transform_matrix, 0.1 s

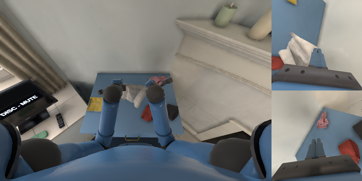R 493 -111 472, 74 -12 -67, -55 -67 -49, 5. L 492 101 473, 74 0 -67, 67 0 74, 2. Base. Head 0 56. Camera 101 0 987, 56 0 -83, 0 -100 0
right matrix: 0.387 -0.554 0.737 0.493 -0.733 -0.670 -0.118 -0.111 0.559 -0.495 -0.665 0.472; gripper: 0.005
left matrix: -0.002 0.670 0.743 0.492 1.000 0.002 0.001 0.101 0.000 0.743 -0.670 0.473; gripper: 0.002
base: 0.000 0.000 0.000
head: 0.000 0.981

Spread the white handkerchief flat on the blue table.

right matrix: 0.441 -0.503 0.744 0.493 -0.638 -0.758 -0.135 -0.112 0.632 -0.415 -0.655 0.473; gripper: 0.000
left matrix: -0.003 0.669 0.743 0.492 1.000 0.002 0.001 0.100 -0.001 0.743 -0.669 0.473; gripper: 0.000
